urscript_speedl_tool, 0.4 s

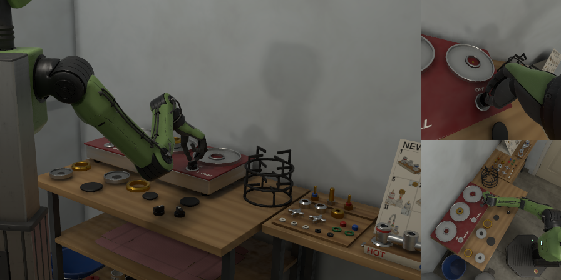R -47 636 1823, 1 100 2, 97 -1 24, 9, tips 15 36 124, 24 60 125, 6 59 125, -10 41 66. Base. Camera 1559, 1 30 95, 100 -2 0

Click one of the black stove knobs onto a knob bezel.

speedl(in_tool([-0.002, -0.004, -0.011, 0.01, -0.02, 0.01]), a=5)
rq_move(179)
set_thumb([0.003, -0.034, -0.001])
set_index([0.000, 0.027, 0.000])
set_middle([0.000, 0.027, 0.001])
set_ring([0.000, 0.000, 0.000])
set_base([0.000, 0.000, -0.002])
